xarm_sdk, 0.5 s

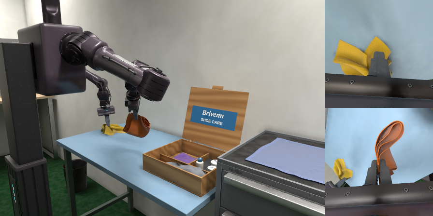R 379 -134 228, 33 30 -89, -67 -60 -45, 4. L 482 295 81, 11 -1 -99, -90 43 -10, 0. Base. Camera -363 -1035 523, 71 68 -21, 69 -72 0
right.set_servo_cartesian([379.4, -133.6, 228.2, -153.5, 0.2, -48.2])
right.set_gripper_position(35)
left.set_servo_cartesian([482.5, 295.0, 81.5, -174.3, 2.3, -115.3])
left.set_gripper_position(0)
base.move(0.0, 0.0, 0.0)

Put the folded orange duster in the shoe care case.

right.set_servo_cartesian([435.3, -203.0, 250.8, -154.8, 0.4, -40.5])
right.set_gripper_position(1)
left.set_servo_cartesian([482.1, 294.6, 82.0, -174.3, 2.4, -115.3])
base.move(-0.1, 0.0, 0.0)
